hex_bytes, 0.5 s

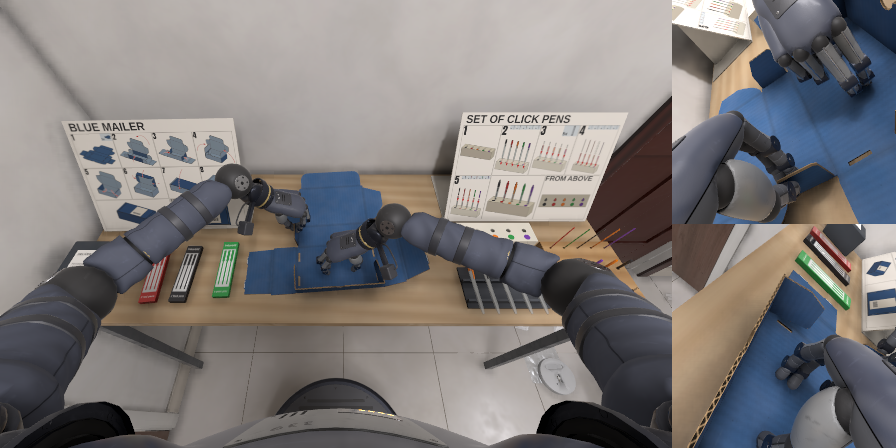R 13 653 331, -1 100 5, -100 0 -3, 52, tips 16 14 124, 24 81 125, 6 80 125, -10 40 66, -22 39 60. L -110 611 433, -2 99 12, -99 0 -14, 0, tips 15 -40 124, 22 -52 125, 8 -53 125, -10 -41 58, -21 -41 53. Base. Head 0 54. Camera 670, 0 81 59, 100 0 0

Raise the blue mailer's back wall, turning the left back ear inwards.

8008008008008008004D8800800800800800800800800800800800800800800800A338127977F66D57FCFFF8008008008008008008008008007F47F67F87F97F17F3800800800800800
